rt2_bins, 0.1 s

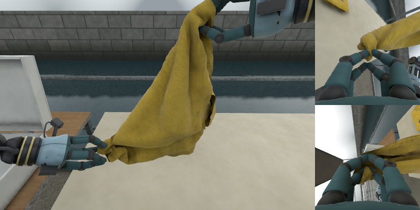R 484 -96 599, 57 80 -21, -13 -17 -98, 0, tips 19 -3 131, 19 6 133, -19 7 133, -19 -7 133. L 415 155 290, 36 -79 -50, -15 -58 80, 0, tips 19 14 129, 19 -1 130, -19 -5 131, -19 4 132. Base. Head 0 32. Camera 143 0 614, 85 0 -52, 0 -100 0

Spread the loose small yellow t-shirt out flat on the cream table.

0 128 128 128 128 128 128 255 128 128 128 128 128 128 128 128 128 128 128 128 129 123 125 128 128 128 255 128 128 128 128 128 128 128 128 128 128 128 128 128 128 128 128 128
